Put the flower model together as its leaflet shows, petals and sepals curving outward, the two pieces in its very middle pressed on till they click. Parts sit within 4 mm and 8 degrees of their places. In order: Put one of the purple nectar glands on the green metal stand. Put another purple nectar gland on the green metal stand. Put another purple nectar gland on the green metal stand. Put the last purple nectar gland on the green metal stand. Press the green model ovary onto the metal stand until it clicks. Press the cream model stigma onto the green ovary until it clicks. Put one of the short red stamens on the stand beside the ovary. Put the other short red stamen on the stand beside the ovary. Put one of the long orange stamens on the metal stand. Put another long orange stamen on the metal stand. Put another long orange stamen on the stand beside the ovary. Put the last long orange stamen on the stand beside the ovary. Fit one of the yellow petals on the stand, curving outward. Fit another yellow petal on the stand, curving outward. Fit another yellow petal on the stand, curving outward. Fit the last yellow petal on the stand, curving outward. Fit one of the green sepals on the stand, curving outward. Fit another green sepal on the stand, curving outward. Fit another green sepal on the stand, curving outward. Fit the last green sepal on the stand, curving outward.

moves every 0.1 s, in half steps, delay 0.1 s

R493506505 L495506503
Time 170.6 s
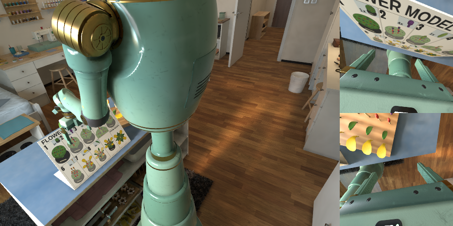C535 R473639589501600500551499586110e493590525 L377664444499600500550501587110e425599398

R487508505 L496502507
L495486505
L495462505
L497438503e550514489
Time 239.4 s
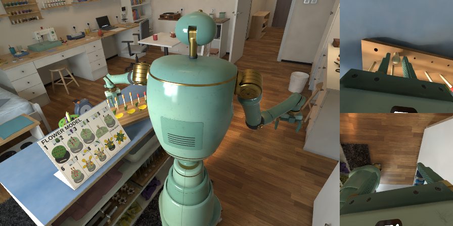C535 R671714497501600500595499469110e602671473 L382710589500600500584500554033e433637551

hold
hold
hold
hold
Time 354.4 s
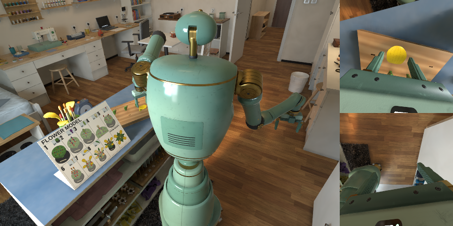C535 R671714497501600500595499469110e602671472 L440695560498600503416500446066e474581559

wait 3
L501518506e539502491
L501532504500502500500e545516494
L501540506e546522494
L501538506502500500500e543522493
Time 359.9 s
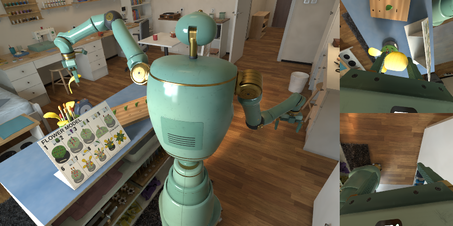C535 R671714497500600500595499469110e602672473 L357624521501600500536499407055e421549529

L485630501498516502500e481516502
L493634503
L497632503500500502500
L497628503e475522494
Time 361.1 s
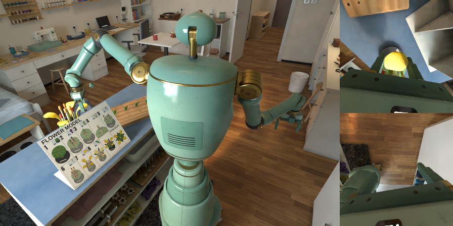C535 R671714497501600500595499469110e602672473 L355671520500600500521500402055e403570530

hold
hold
hold
L492504506
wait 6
L495506505
L495508505500502502500
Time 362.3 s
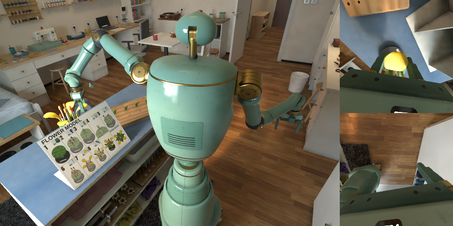C535 R671714497501600500595499469110e602672473 L354671520500600500521500402055e403570530

L495510505
L496512507
L494516507
L494516507
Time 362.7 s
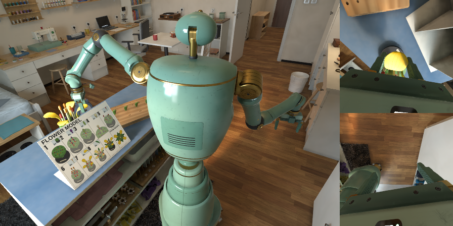C535 R671714497501600500595499469110e602672473 L354672519499600500520500402055e402570530

L495516505
L494516507
L494516507
L494516507
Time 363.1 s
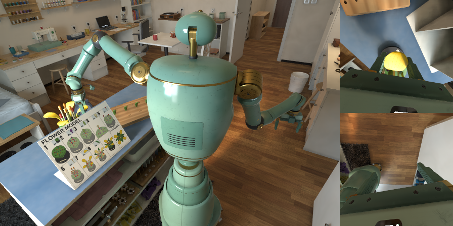C535 R671714497501600500595499469110e602672473 L354675519499600500520500402055e401572529

L496516507
L496514507
hold
L494506507
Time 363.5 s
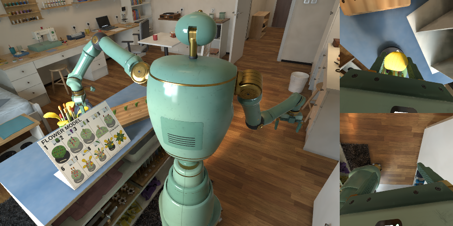C535 R671714497501600500595499469110e602672473 L354677519499600500520500402055e401573529

hold
hold
L494504507500500500511
hold
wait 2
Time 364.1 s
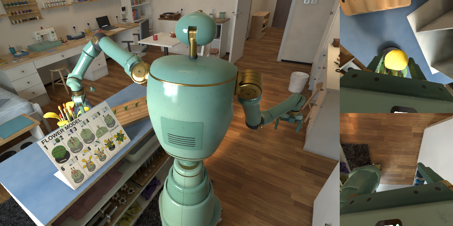C535 R671714497501600500595499469110e602672473 L354677519499600500520500402066e401573529

L496498507
L496482507
L500460510500494500500
L507438516500480500500e549422499
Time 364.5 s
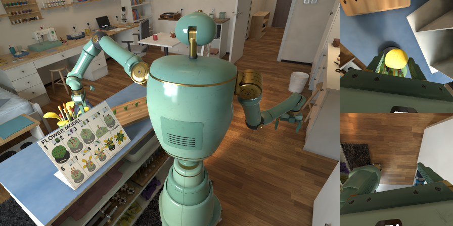C535 R671714497501600500595499469110e602672473 L354674520499600500521500402066e401572530

L520442527502460500500
L532474538504440501500
L541504546504426501500
L542518549504420499500
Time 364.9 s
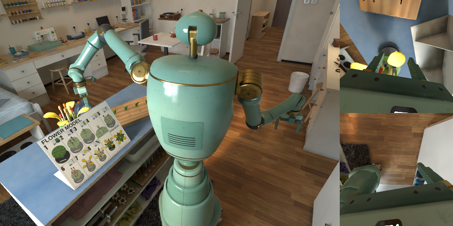C535 R671715497501600500595499469110e602671473 L360665525498600502552503414066e409564533

L544520549506420499472
L545520547506422499500
L546518548507422497500
L544520549507422495500e549468511
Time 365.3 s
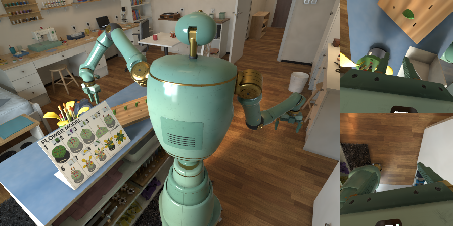C535 R671714497501600500595499469110e602672473 L370668533496600504590506457038e418565541

L544520549507420495500e551468510
L544520549507420495500e552468508
L544520549509420496500
L544518549509420496500
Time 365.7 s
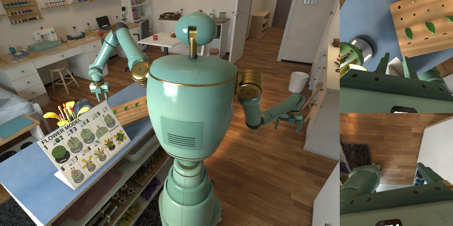C535 R671714497501600500595499469110e602672473 L380672543495600507599504513038e425565546

L544518549510420494500
L546518552510420494500
L546520552510420494500
L544518551510420492500
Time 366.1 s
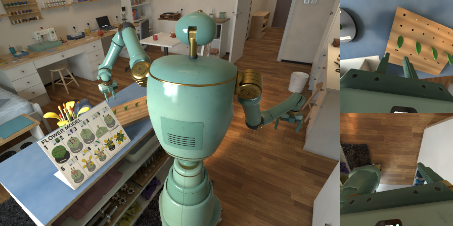C535 R671714497501600500595499469110e602672473 L391675551492599510575499566038e433566550

L546518552510420490500
L545518553512422491500e539468492
L545518553512420492500e537470492
L545518553512420491500e535468492
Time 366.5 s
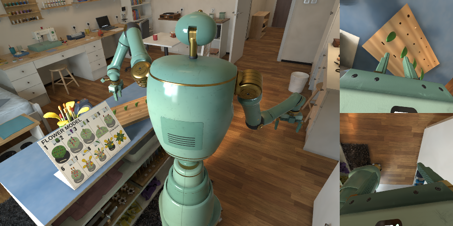C535 R671714497501600499595499469110e602672473 L401679560491599513527489596038e440567552

L547516554513420489500
L547516554513422489500
L545516553513422489500e557484501
L547518554513422487500e584496509
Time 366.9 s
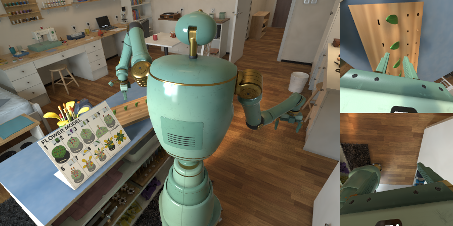C535 R671714497501600500595499469110e602671473 L411682569489598517470481593038e444567553

L549518554513422487500e598504510
L549518554511422486500e601510507
L547518554512422484500e604508501
L548518552514422485500e603514497
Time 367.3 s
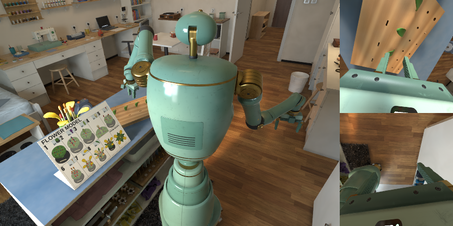C535 R671714497501600499595499469110e602671473 L421685578488597519423479561038e457572557

L550520550516422485500e600514492
L550520549514424485500e597514487
L550520549514422483500e598520484
L550520550514420483500e597520479
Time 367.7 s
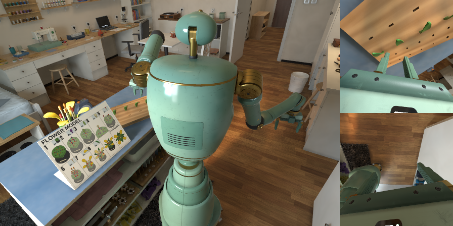C535 R671714497501600500595499469110e602671473 L431689587487597522402484508038e472580559

L548524550516422483500e594522474
L546532548514428485500e577520477
L538542540511442486500e555516482
L524548528508466492500
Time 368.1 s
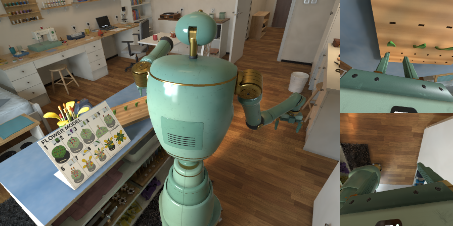C535 R671715497501600500595499469110e602672473 L440693594485596524408495461038e484589558

L509546514503486497500
L504532509500496498500
L502518509
hold
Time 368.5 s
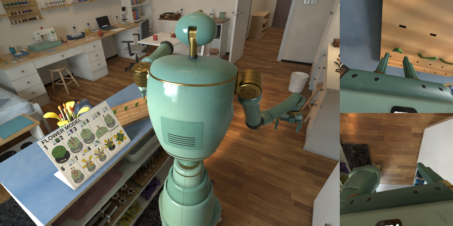C535 R671714497501600500595499469110e602672473 L443701597485596525416500446038e485596558

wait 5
L503504507
hold
hold
hold
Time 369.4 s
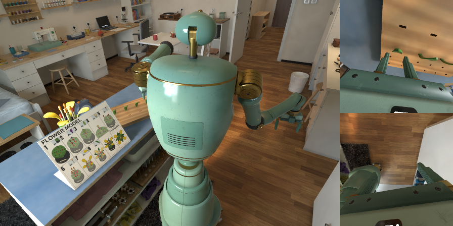C535 R671714497501600500595499469110e602672473 L443701597485596525416500446038e485596558

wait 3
L500520508500500500500e539498484
L500532508502500500500e547518482
L502540509
L502536509
